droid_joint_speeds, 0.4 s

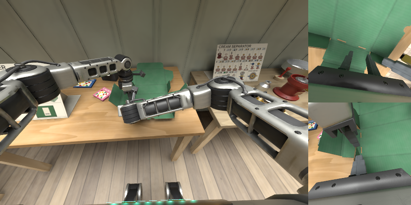R joints 73 2 -104 94 26 -75 101, 463 105 82, 68 18 -71, 16 -98 -9, 0. L joints 81 19 -95 60 90 -81 -39, 542 121 77, -7 -1 -100, -98 -17 7, 39. Torso joints 418. Base. Head -2 48. Camera 118 -2 509, 66 -2 -75, -3 -100 0

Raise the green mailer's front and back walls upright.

[-0.02, -0.03, -0.05, -0.07, -0.15, 0.01, 0.06, 1.00, 0.06, 0.03, -0.11, 0.11, 0.07, 0.06, 0.07, 0.44, -0.001, 0.000, 0.000, 0.000, 0.00, 0.00]
